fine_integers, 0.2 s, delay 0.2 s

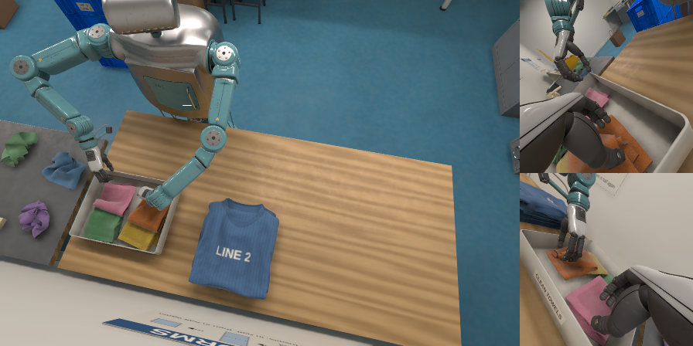R 507 -191 891, 11 15 -98, 93 33 15, 29, tips 15 25 124, 21 69 125, 4 69 125. L 568 10 842, 2 -2 -100, 20 98 -1, 50, tips 15 -15 124, 21 -80 125, 4 -80 125. Base. Camera 803 521 1982, -36 -8 -93, -20 98 -1
50750,-19101,89123,17946,25571,2849,2942,1509,2482,12422,2129,6914,12541,361,6934,12522,56765,964,84249,3061,31085,-242,5021,1529,-1487,12441,2121,-7990,12539,400,-8027,12528,0,0,0

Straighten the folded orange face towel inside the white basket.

50751,-19097,89127,17946,25569,2848,2946,1524,2453,12425,2123,6862,12537,367,6860,12515,56698,1099,82708,2526,31136,-248,4410,1532,-1714,12450,2120,-7699,12539,400,-7740,12478,-9,-6,0
